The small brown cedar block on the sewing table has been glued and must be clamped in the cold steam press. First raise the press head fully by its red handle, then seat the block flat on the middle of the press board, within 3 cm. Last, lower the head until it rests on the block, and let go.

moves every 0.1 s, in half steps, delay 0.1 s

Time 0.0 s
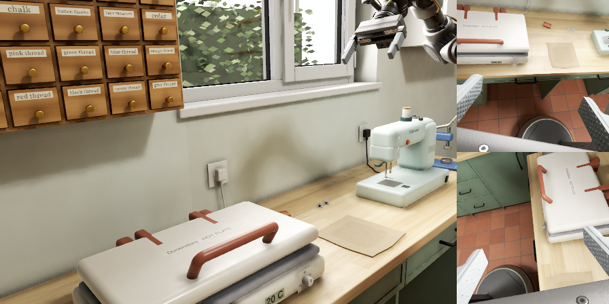C514 R586502486448565445432506573110e669494545 L585488358473566570592497538110e599470253

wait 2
R498502501
R495508503498504501500
R491514504497506502500
R486518505495506503500
R483522504495506503500
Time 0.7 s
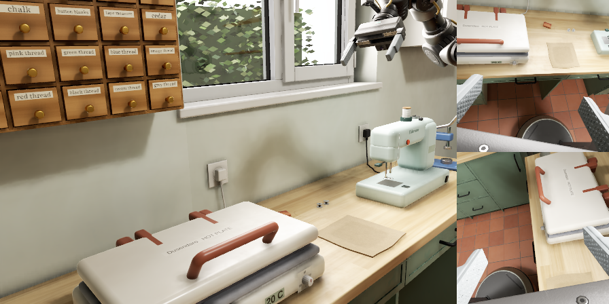C514 R585503486446564446433506574110e669496546 L585488358473566570592497538110e599470253

R480526500495508503500
R477528495495508503500
R472530488495506503500e490528503
R467530482496504505500e486524500
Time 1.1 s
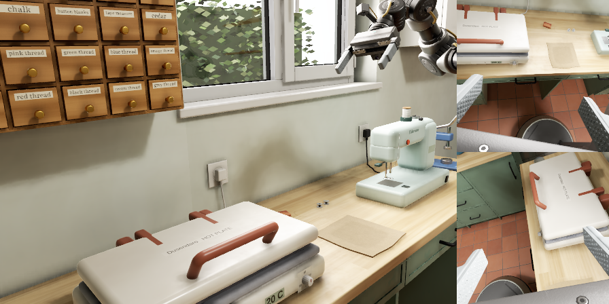C514 R581509487442561446437508577110e667503546 L585488358473566570592497538110e599470253

R464526474496502505500e452544502
R464524467496500505500e437548501
R463522458499498506500e432538497
R464520457502498506500e445520495
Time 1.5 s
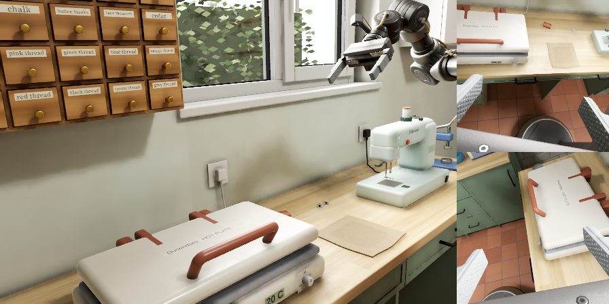C514 R574514482439557445438508578110e659511546 L585488358473566570592497538110e599470253

R470514458505498507500e447508494
R475510459505498507500e451502493
R479506461505498504500e458494493
R484504467505496504500e463494492
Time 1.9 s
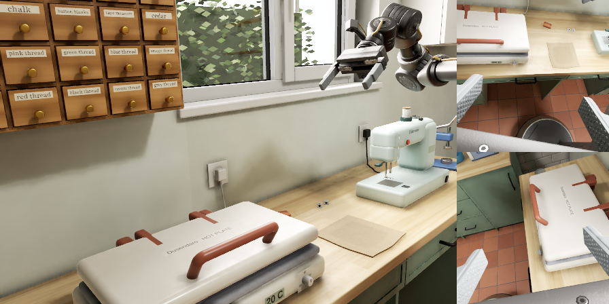C514 R567518473437556446436503577110e647514545 L585488358473566570592497538110e599470253

R486502473505496504500e468494493
R490504480502498503500e480492497
R495502489502500503500
R499498496501500502500
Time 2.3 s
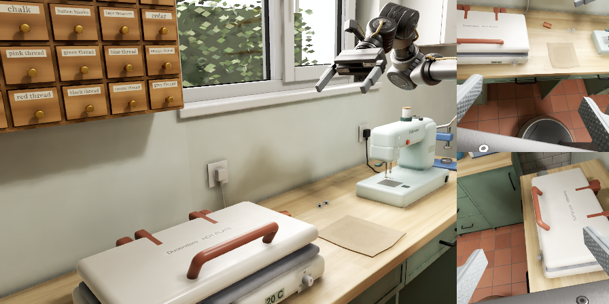C514 R564519467437556446435499576110e641512544 L585488358473566570592497538110e599470253

hold
hold
R485518489507502495494
R469536473514504492484e426488479
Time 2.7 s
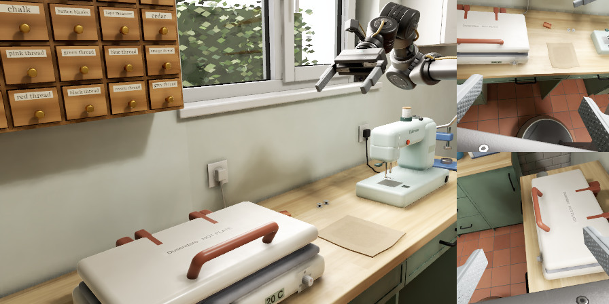C514 R564519466436556447435498576110e640512544 L585488358473566570592497538110e599470253

R451552456521504488500e401472465
R444562449524504485476e391466455
R440566444522504487500e396462444
R440568444521506488493e404458441
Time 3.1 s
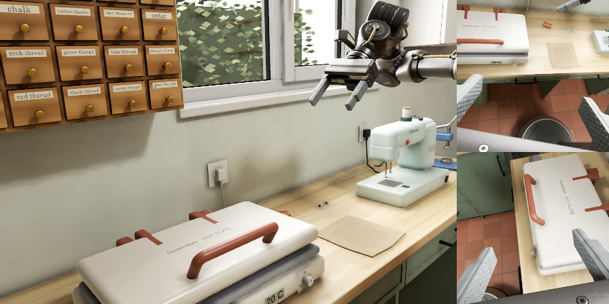C514 R555529458440567456436493577084e621508537 L585488358473566570592497538110e599470253

R442566446519506489500e409458435
R442562446517504490493e417458432
R440566444517504490500e423464430
R440566444516504491495e424474421
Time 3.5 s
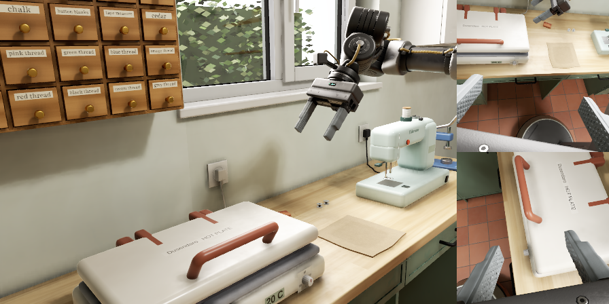C514 R542543447445577468438488577070e602499524 L585488358473566570592497538110e599470253

R439566443515504490500e424488411
R439566443516504488497e427496405
R440566444518504487500e430502395
R442564446519504489500e438504392
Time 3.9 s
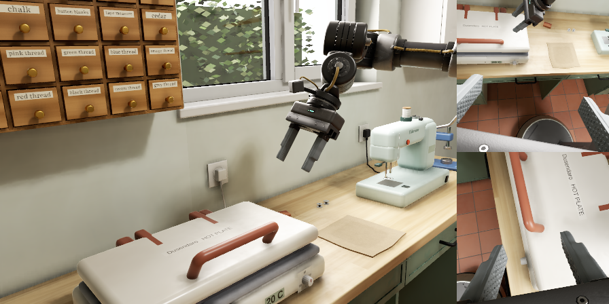C514 R529557436451585479439484577062e586496505 L585488358473566570592497538110e599470253

R443566445521504488500e443496379
R444562446521504485500e450496368
R456550455518504487500
R471536469513502491497
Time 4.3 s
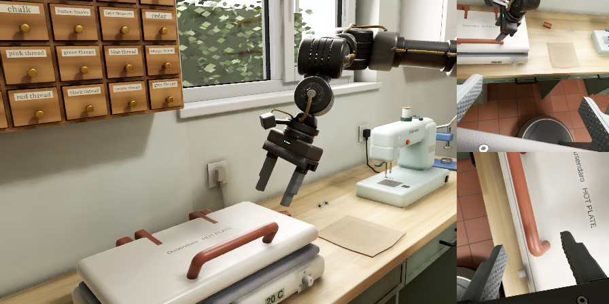C514 R517570425460591494439478576062e574495480 L585488358473566570592497538110e599470253

R487520485508502494500
R497506495
hold
hold
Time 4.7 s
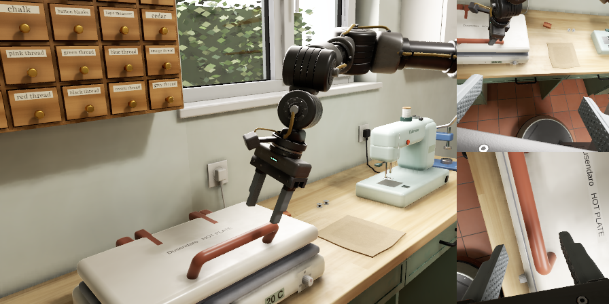C514 R513575421464593501439475575059e571497468 L585488358473566570592497538110e599470253

hold
hold
R500500500
R498504501500500500493
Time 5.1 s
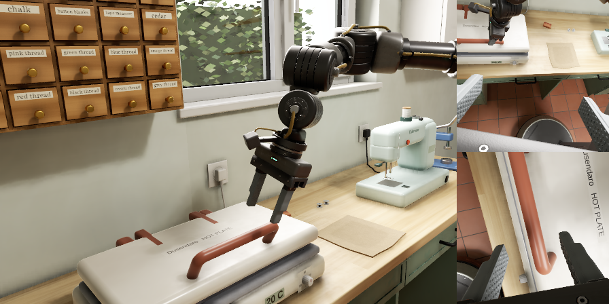C514 R513575420464593501439476575059e571497468 L585488358473566570592497538110e599470253

R491526501
R482548503500498500486
R478562503
R477562502500500500495
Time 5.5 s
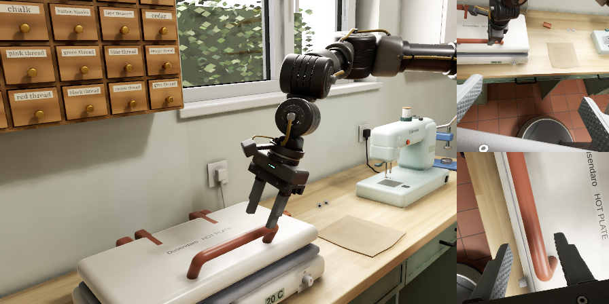C514 R511580421464593501439476575045e570500467 L585488358473566570592497538110e599470253

R478558501
R483544500498500501500
R490526500
hold
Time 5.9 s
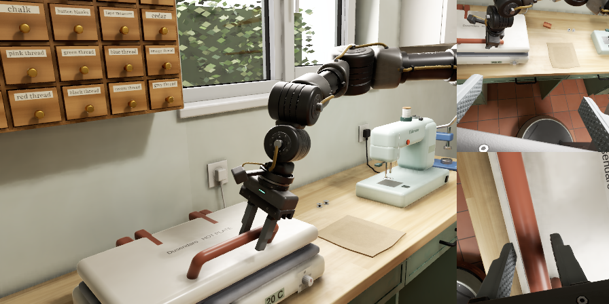C514 R506592421464593501438476575040e569508464 L585488358473566570592497538110e599470253

hold
R501498502500500500474
hold
hold
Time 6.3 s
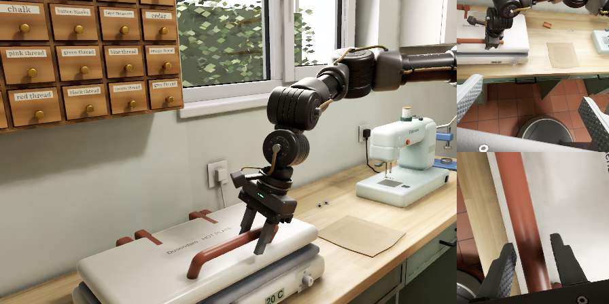C514 R506593421464593500439476575040e569509464 L585488358473566570592497538110e599470253

hold
hold
hold
hold
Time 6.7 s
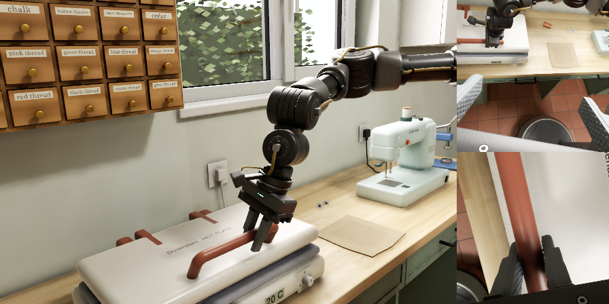C514 R506593421464593500439476575022e569509464 L585488358473566570592497538110e599470253

R502500499500500500490
hold
hold
hold
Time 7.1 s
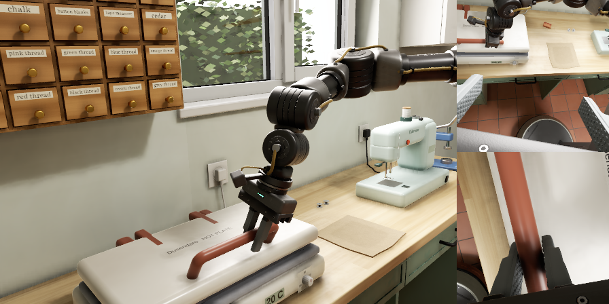C514 R506593421464593500438476575022e569509464 L585488358473566570592497538110e599470253

hold
R498480504502500503500
R494458509506500505500
R487428517509500509500
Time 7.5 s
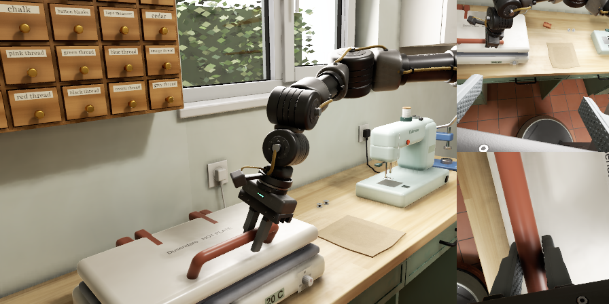C514 R506593421464593501438476575022e569509464 L585488358473566570592497538110e599470253

R480402524510500510507
R475396530511500512500
R470400537512502513500
R464406546513502511500
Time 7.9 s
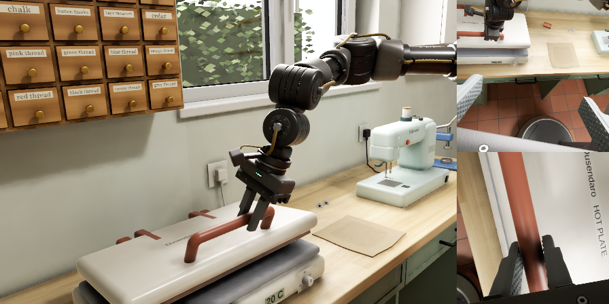C514 R504580423460591506439468573023e569500464 L585488358473566570592497538110e599470253

R458410552513502511500
R455412557512502513500
R453418561513502515500
R449424563513502515500 L498500504
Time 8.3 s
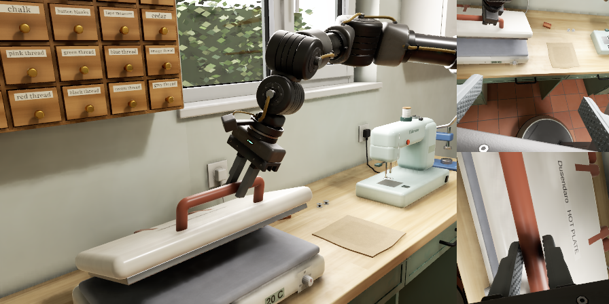C514 R498563430455588513441460570024e571491464 L586488358473566570592497538110e599470253

R446428568515502514500
R442434573515502514500
R439440576516502516500
R437450580516502516500
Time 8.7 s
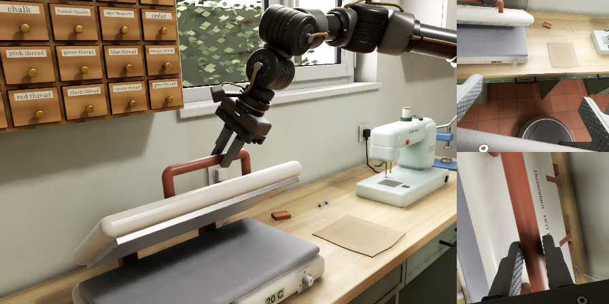C514 R491549439449584519444451567023e572484463 L586488357473566570592497538110e599470253

R433456582515502514500
R435466581514502512500
R441472576512502513500
R452478564511500512500
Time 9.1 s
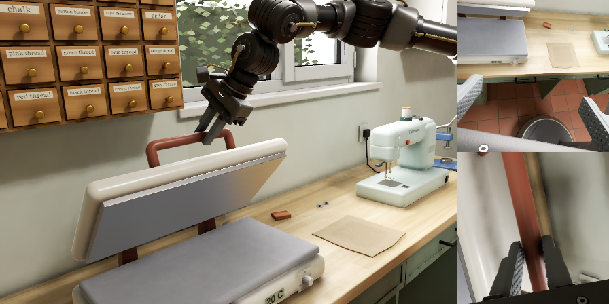C514 R481540450444579526448442563022e573481461 L586488357473566570592497538110e599470253

R461486555509500509500
R468492545 L496500508
R475494537503502505500
hold
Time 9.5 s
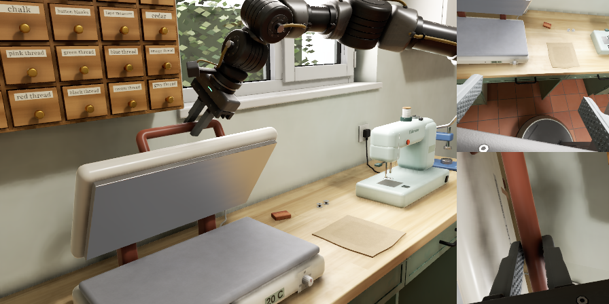C514 R475536457441575529450438560022e573482460 L586488357473566570592497538110e599470253

hold
R489500523
hold
R489500523504502502530
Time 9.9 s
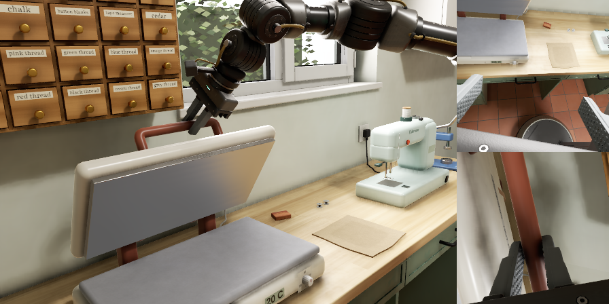C514 R474536458440575529450437560022e572482460 L586488357473566570592497538110e599470253

hold
hold
hold
hold
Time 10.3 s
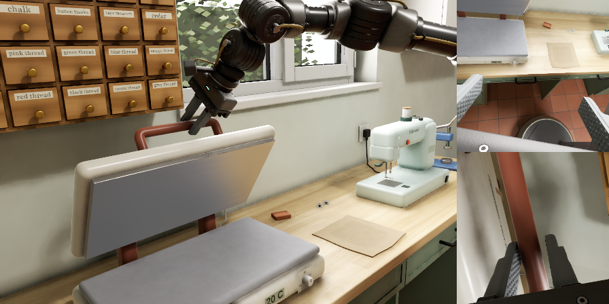C514 R474535460440574530451436560036e572482459 L585488358473566570592497538110e599470253

hold
R505494494
R518480484498500501500
R537466483496506501500
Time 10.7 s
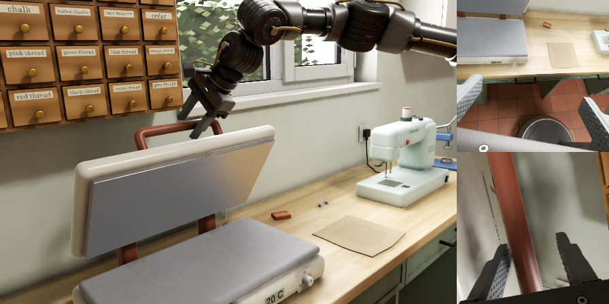C514 R473536461440574531451436559052e572482460 L585488358473566570592497538110e598470253

R556456502491516501500
R568456523485526503503
R570462543483532504500e532448558
R568472557483536504504e536446553
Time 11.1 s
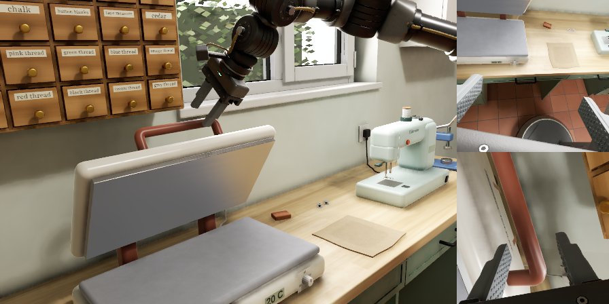C514 R483528461442574532459439567054e576474468 L585488358473566570592497538110e599470253

R565484564483536504500e539448551
R563490568483536504505e542454551
R561498572485534506500e538466554
R562504576485534506505e540472555
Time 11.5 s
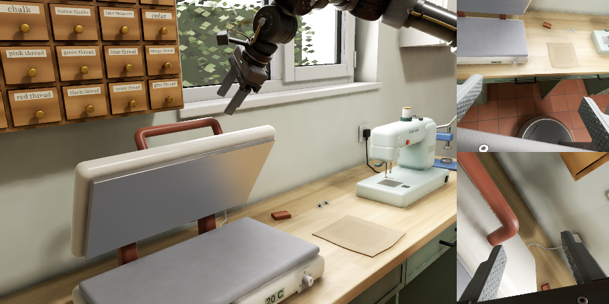C514 R497524473447576537480446582063e584463479 L585488358473566570592497538110e599470253

R560512577485534506500e536484558
R559516579486536508506e531498561
R557526577487536507500e530506562
R556534575487534507507e533500553
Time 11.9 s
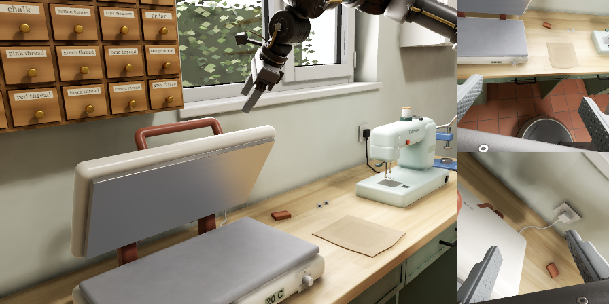C514 R510526489453578542505455589074e592460492 L585488358473566570592497538110e599470253

R554546572489534508500e530506550
R553554568489536508506
R551564562490536510500
R551574557490536510505
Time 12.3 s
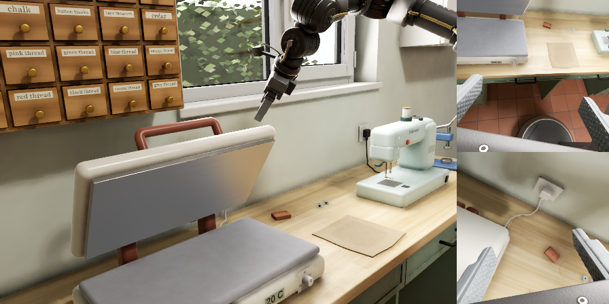C514 R522535504459579546530464588087e598462503 L585488358473566570592497538110e599470253

R546584551490534510500
R542590549490534510504
R539594544493534510500e498550528
R533596543493534510500e494552522
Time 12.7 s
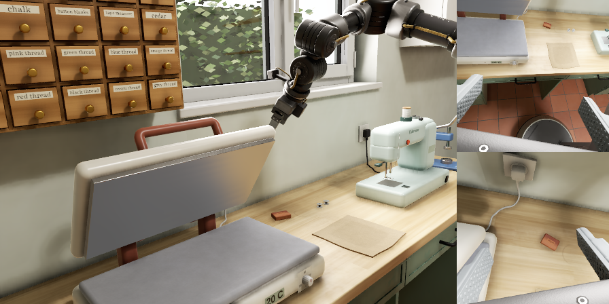C514 R531552516465579550554474580096e600472513 L585488358473566570592497538110e599470253

R527598542493532510500e492558520
R523598545494532512504e493560517
R518600546494532512500e492568516
R514600547494530512500e494584519
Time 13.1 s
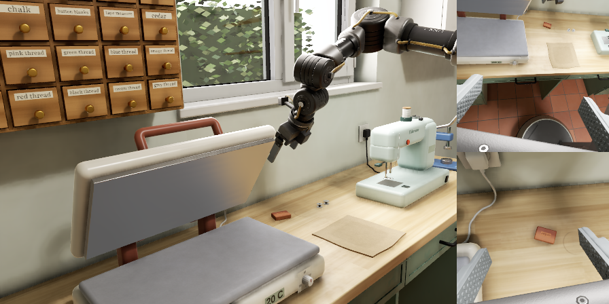C514 R537572525471579553574483565100e599484517 L585488358473566570592497538110e599470253

R508598549495530511500e498590518
R505598548497532512500e497588510
R501598546496532515500e493584505
R500594542497530512500e500588503
